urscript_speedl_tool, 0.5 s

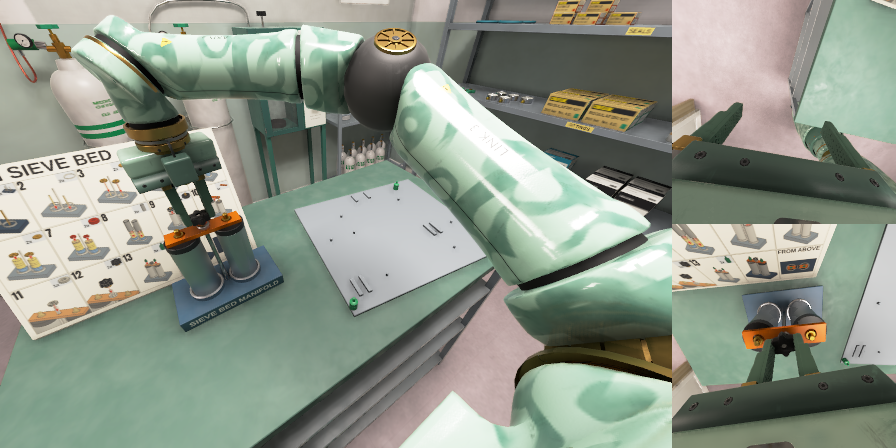R -234 252 325, 0 100 0, 75 0 66, 27. L -515 229 -51, 0 100 0, 83 0 56, 110. Base. Head -34 40. Camera 461, 0 65 76, 100 0 0

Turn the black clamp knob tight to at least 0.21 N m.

speedl(in_tool([0.001, -0.001, 0.000, -0.01, 0.00, 2.09]), a=5) # right
rq_move(255) # right
speedl(in_tool([0.000, 0.000, 0.000, 0.00, 0.00, 0.00]), a=5) # left
rq_move(0) # left
set_base([0.000, 0.000, 0.000])
set_head([0.00, 0.00])
